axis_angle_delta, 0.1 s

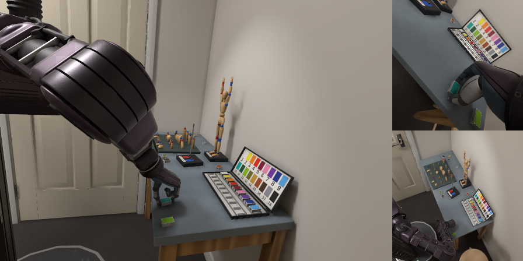R 377 -228 14, 0 0 -100, 100 -4 0, 17, tips 13 18 104, 12 60 105, 5 36 62, -8 34 55, -18 33 50. Base. Camera 177 -667 345, 52 83 -22, 86 -50 12

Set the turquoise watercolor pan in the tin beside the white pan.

position: 0.0 0.0 0.4; gripper: 1.3; thumb: 0.0 0.1 0.0; index: 0.0 -0.1 0.0; middle: 0.0 0.0 0.0; ring: 0.0 0.0 -0.1; little: 0.0 0.0 0.0
